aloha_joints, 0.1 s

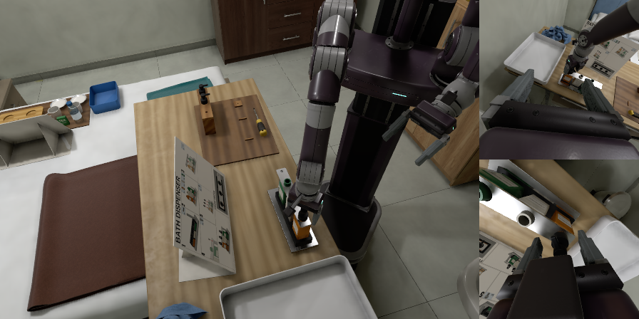R joints -17 67 23 55 -1 34 -165, 527 -44 158, 0 0 -100, -4 100 0, 72. L joints 13 -13 53 137 140 54 3, 371 139 424, 75 -37 -55, -44 -90 0, 94. Torso joints 958. Base. Camera 1046 122 1062, -52 -39 -76, -54 84 -7
[0.219, -0.218, 0.921, 2.383, 2.445, 0.949, 0.044, 1.00, -0.303, 1.177, 0.406, 0.958, -0.010, 0.596, -2.872, 0.77, 0.958, 0.000, 0.000, 0.000]

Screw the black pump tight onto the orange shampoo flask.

[0.220, -0.218, 0.921, 2.383, 2.444, 0.949, 0.044, 1.00, -0.303, 1.177, 0.406, 0.958, -0.011, 0.598, -2.866, 0.35, 0.958, 0.000, 0.000, 0.000]
